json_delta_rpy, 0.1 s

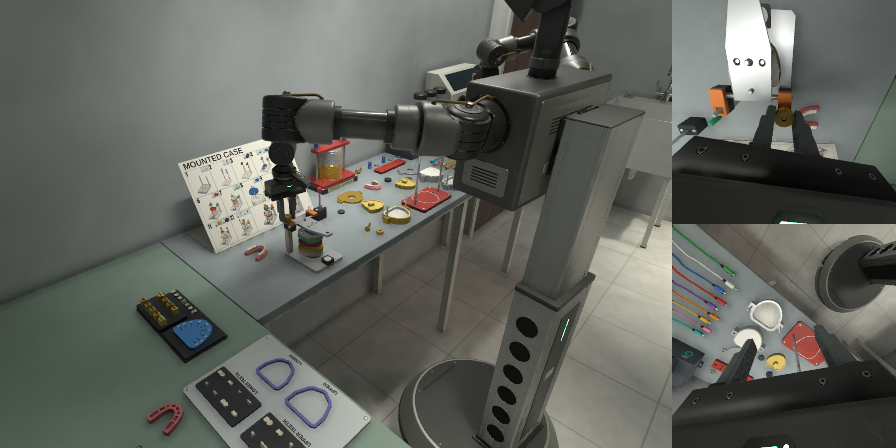R 435 -368 251, 0 0 -100, -85 53 0, 81. L 502 446 141, 0 0 -100, 7 100 0, 24. Base. Camera -459 1040 755, 67 -55 -50, -63 -78 0

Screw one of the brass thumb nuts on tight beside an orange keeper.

{"left": {"rotation": {"roll": 0.0, "pitch": 0.0, "yaw": -12.1}, "grip": 0.00}}
